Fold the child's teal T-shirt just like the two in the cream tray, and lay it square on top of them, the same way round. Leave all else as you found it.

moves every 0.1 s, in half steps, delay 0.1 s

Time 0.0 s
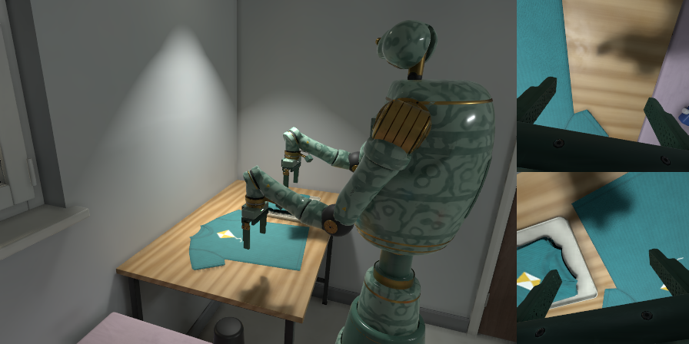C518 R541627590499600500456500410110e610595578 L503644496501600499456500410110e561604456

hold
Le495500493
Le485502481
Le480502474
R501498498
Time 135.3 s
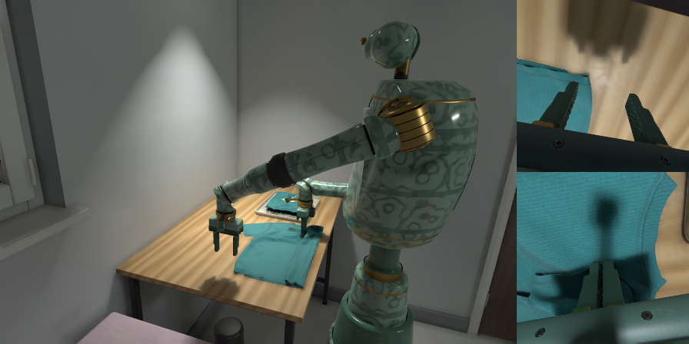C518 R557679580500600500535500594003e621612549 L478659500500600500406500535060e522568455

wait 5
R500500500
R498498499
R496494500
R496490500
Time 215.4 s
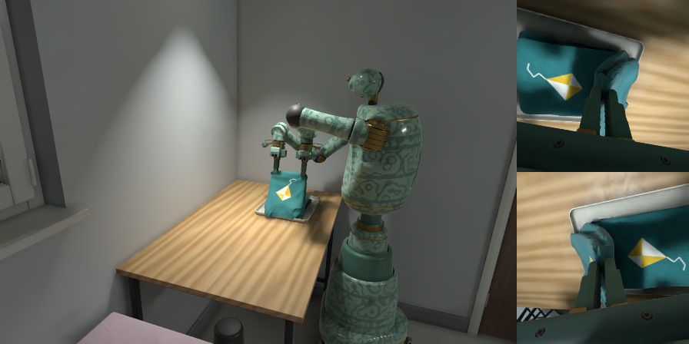C518 R528631651491596475533526590007e590615689 L562631639493598482466480408007e544548587

R505506512 L506506510
R506508514 L507506513503500499500
R509510518503500499500 L509510518503500499500
R510512521 L509512522505500498500
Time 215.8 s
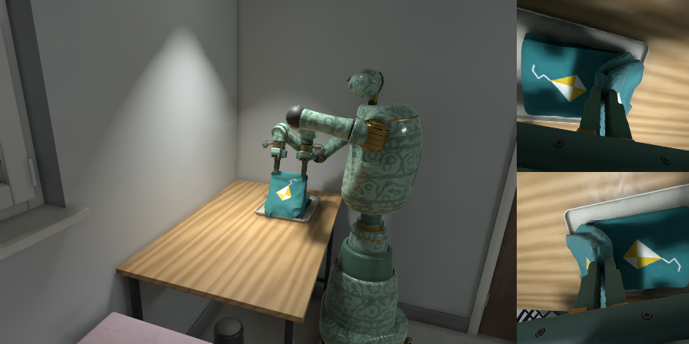C518 R529632654491597476534525591007e591616691 L563633641494598483466482408007e545550588

R510514521503500499500 L509512522505500498500
R509514522503500499500 L511512522505500498500
R509512522503500499500 L511514522505500498500
R509514522503500499500 L509514522505500498500
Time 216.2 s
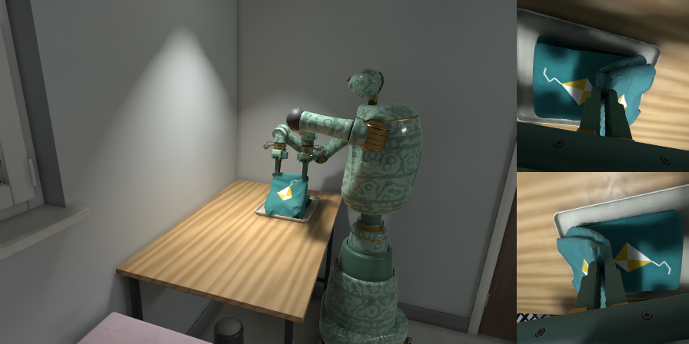C518 R530635658492597478534523591007e594617694 L565636646495599487466486407007e545553591

R510516521504500497500 L507514522505500498500e502522510
R510516521 L510516521505500498500e501524507
R508514520503500499500 L508516520505500498500
R508514520 L510514521505500498500
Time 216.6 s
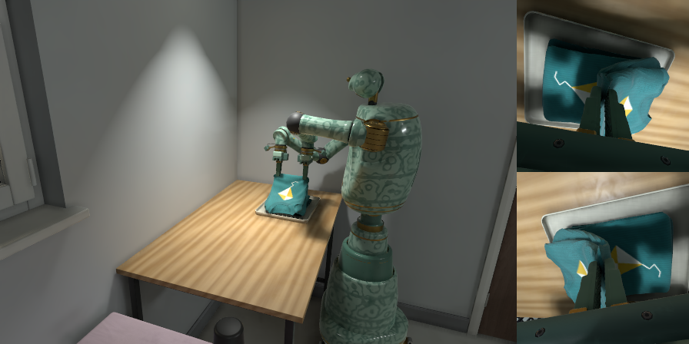C518 R532638662493598480534521592007e596619696 L566639650496599490466489407007e546557593

R508516520503500499500 L508514520505500498500
R508516520503500499500 L509516518505500498500
R508516520503500499500 L509518518505500498500
R509518518503500499500 L508518520505500498500
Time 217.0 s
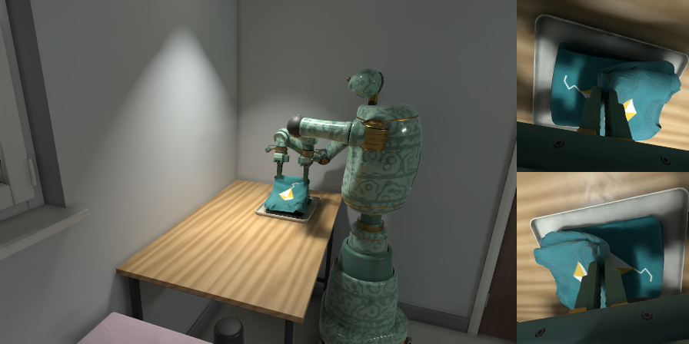C518 R533642666494598482534519592007e598620698 L568642654498600493466492406007e547561595

R509518518503500499500 L509518518
R509518518503500499500 L509518518504500500500
R509518518503500499500 L509520518505500498500
R507520517503500499500e513514496 L507520517505500498500
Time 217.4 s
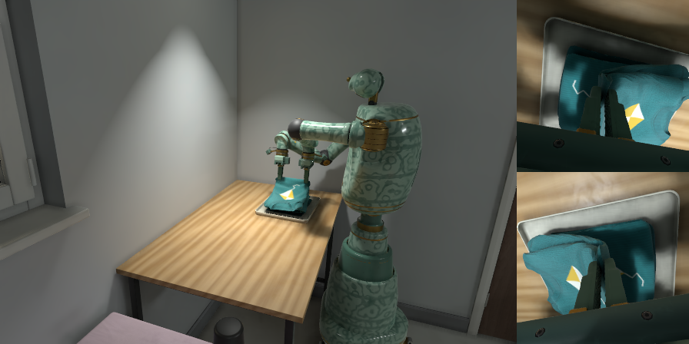C518 R535646671494598483534518592007e601622699 L570647659499600496465496406007e548565598

R507520517503500499500e514514491 L507518517505500498500
R508518515503500499500e513512493 L507518517505500498500
R508518515 L507518517
R508520515503500499500 L508520515503502499500
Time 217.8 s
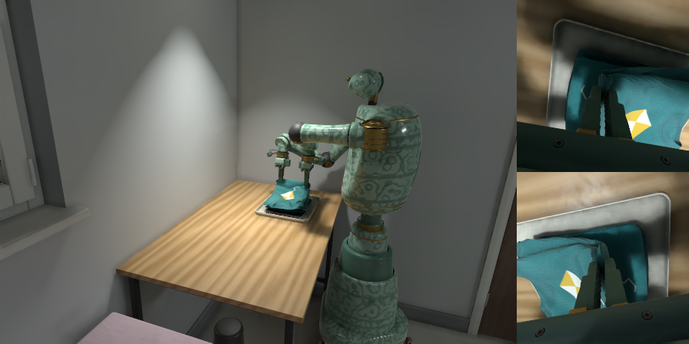C518 R536650674495599485534516593007e604625698 L571651662500600499466499406007e549569599

R507522517 L506520514505500498500
R505520516503500499500 L506522514505500498500
R505518512 L505518512
R504514509 L505514512503500499500
